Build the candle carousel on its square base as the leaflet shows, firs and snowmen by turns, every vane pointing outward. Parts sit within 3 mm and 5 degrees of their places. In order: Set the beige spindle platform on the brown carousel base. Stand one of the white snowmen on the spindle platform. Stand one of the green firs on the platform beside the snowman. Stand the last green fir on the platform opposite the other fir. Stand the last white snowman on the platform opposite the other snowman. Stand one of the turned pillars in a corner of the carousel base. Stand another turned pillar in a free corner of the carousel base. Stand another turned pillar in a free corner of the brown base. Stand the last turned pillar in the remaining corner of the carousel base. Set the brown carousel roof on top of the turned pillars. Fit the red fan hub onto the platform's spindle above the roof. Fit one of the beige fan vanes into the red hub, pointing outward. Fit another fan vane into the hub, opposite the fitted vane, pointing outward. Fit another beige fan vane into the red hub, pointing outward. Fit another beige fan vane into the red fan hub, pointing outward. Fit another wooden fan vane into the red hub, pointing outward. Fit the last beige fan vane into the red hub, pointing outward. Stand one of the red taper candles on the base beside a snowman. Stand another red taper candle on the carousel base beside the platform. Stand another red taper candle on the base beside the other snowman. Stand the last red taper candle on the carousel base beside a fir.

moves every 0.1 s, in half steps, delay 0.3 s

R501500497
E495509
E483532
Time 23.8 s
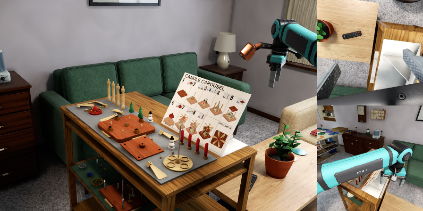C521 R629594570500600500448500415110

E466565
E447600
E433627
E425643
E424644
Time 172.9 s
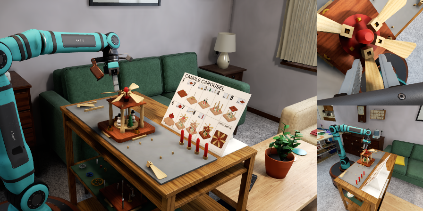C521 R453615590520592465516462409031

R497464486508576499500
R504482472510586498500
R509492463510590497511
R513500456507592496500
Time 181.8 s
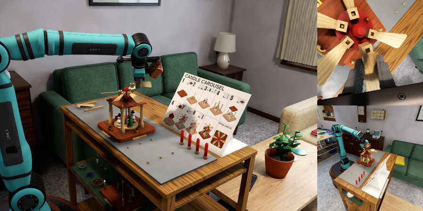C521 R476609593493588546485453587023

hold
hold
hold
hold
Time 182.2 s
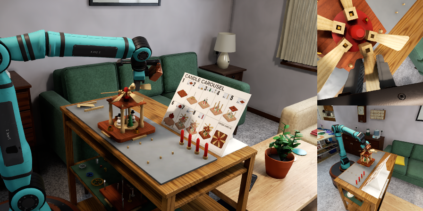C521 R476612594493588547485453587023

hold
R498506498500498498500
R498512498
R498516498
R498518498
R498522500
R498524500
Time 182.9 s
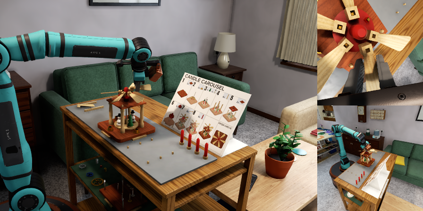C521 R476613594493588547484453587023

R498520500
hold
R498506500
hold
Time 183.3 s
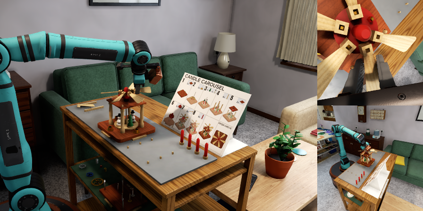C521 R476617594493588547484453587023

hold
hold
hold
R498500500500500500511
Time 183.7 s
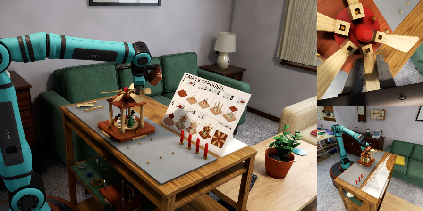C521 R476618594493588547484453587023

hold
hold
hold
hold
hold
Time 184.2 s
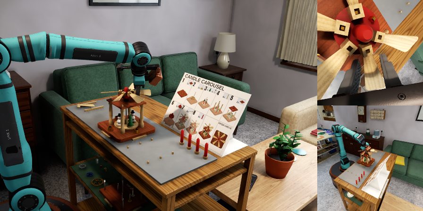C521 R476618594493588547484453587034

R500486490
R502466480
R504438466
R501420460
R484414465498498500500
R459424480496498499500
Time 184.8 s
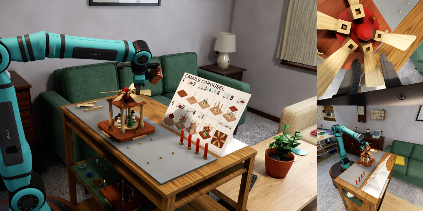C521 R477615593493588547484453587034

R429460511492498499500
R405498541492498498500
R390530562490496498500
R386544572490496500500
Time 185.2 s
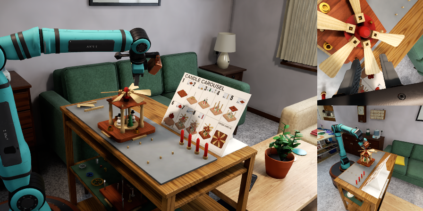C521 R474602588493589546483454587034

R385548573488494500500
R387550573486494499500
R391552573484492497500
R392556574482490496500
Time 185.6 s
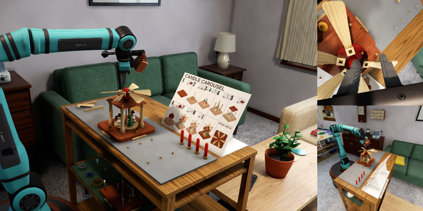C521 R457605597493591540481459589034

R398562577479486495500
R403568577475480494500
R409572579473476493500
R410572580473476492500
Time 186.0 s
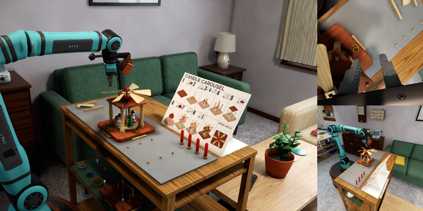C521 R440613609493595531477468592034

R410570582479480493500
R407568583483484494500
R406566583489488496500
R407566584489492495500
